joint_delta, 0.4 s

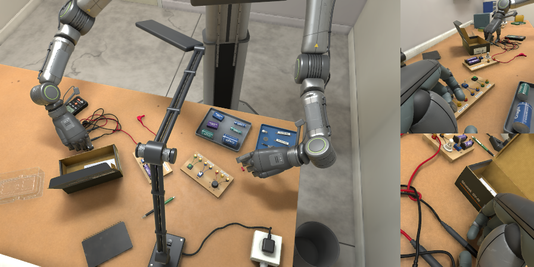R joints -4 55 76 85 -57 -60, 453 -640 0, -4 -3 -100, 81 58 -6, 11, tips 21 36 128, 21 76 129, 8 52 88, -12 48 79, -26 47 70. L joints 41 -1 55 59 -94 -50, 620 -20 94, -45 -29 -85, -27 95 -18, 27, tips 19 -24 128, 19 -87 130, 8 -52 88, -12 -48 78, -26 -47 71. Torso joints 942. Camera 1065 -216 960, -54 3 -84, 8 100 -1

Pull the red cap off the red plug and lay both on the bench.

R485561543542496537504t499496500i499503500m500500500r500500499l500500499 L500500500500500500501t500500500i501500500m500500500r500501499l500500499
